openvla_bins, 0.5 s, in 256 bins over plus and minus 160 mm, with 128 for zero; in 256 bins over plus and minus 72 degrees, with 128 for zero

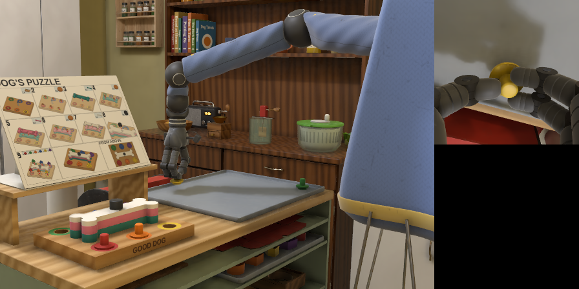R -139 113 1878, -2 99 16, -40 14 -90, 7, tips 0 -17 157, 15 13 160, -15 12 160. Base. Camera 1338, 1 -99 -15

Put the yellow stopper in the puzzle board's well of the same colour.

159 129 43 128 128 128 0 128 128 128 128 128 128 128 128 128 128 128 128
